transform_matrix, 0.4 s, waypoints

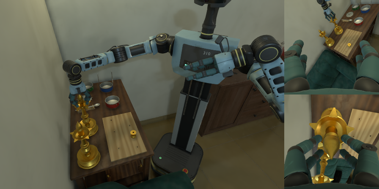R 535 -508 260, 0 0 -100, -86 52 0, 38, tips 18 -27 131, 19 27 131, -19 27 131, -19 -26 131. L 425 48 571, 19 -83 -53, -91 6 -42, 112, tips 19 66 131, 19 -66 131, -19 -66 131, -19 66 131. Base. Camera 980 155 867, -69 -40 -60, -52 86 2
right matrix: -0.518 -0.855 -0.003 0.535 -0.855 0.518 0.001 -0.508 0.001 0.003 -1.000 0.260; gripper: 0.038; thumb: 0.018 -0.027 0.131; index: 0.019 0.027 0.131; middle: -0.019 0.027 0.131; ring: -0.019 -0.026 0.131
left matrix: -0.376 -0.906 0.193 0.425 -0.559 0.056 -0.827 0.048 0.739 -0.419 -0.527 0.571; gripper: 0.112; thumb: 0.019 0.066 0.131; index: 0.019 -0.066 0.131; middle: -0.019 -0.066 0.131; ring: -0.019 0.066 0.131
base: 0.000 0.000 0.000

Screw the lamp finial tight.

right matrix: -0.521 -0.853 -0.002 0.536 -0.853 0.521 0.001 -0.508 0.000 0.002 -1.000 0.260; gripper: 0.022; thumb: 0.018 -0.015 0.131; index: 0.019 0.015 0.131; middle: -0.019 0.015 0.131; ring: -0.019 -0.014 0.131
left matrix: -0.376 -0.906 0.194 0.425 -0.559 0.055 -0.828 0.048 0.739 -0.419 -0.527 0.571
